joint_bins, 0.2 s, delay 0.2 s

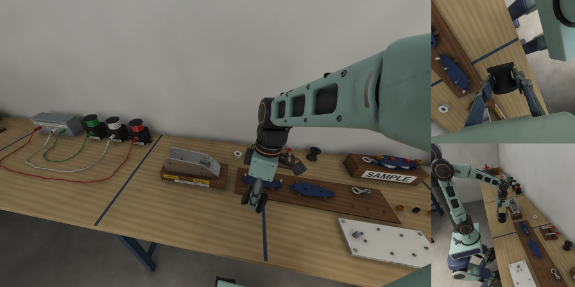R joints -9 -5 6 128 3 62 114, 309 88 165, -10 2 -100, -98 19 10, 50. Torso joints 269. Base. Camera 4 152 616, 76 15 -64, 20 -98 0

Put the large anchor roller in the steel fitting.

120 133 137 121 122 121 120 75 128 128 128 128
